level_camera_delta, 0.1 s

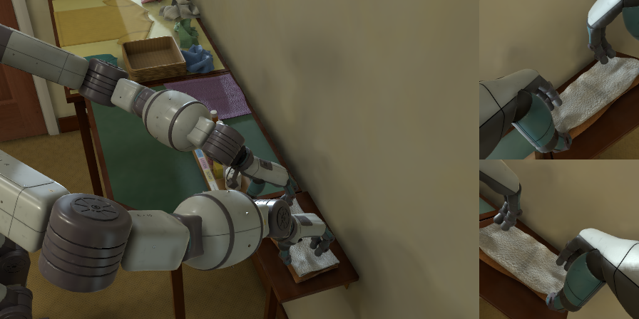R 189 1069 819, 6 100 2, 89 -6 46, 60, tips 21 17 153, 30 99 155, 6 97 155. L 118 1075 984, 6 100 1, -98 6 -20, 60, tips 21 -18 153, 30 -98 155, 6 -98 154. Base. Camera 1134, 2 68 73, 100 -3 0

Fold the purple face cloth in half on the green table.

R493461503500500500493t500502500i500496500m500496500 L497460505500500500499t500501500i500501500m500501500 B500500500
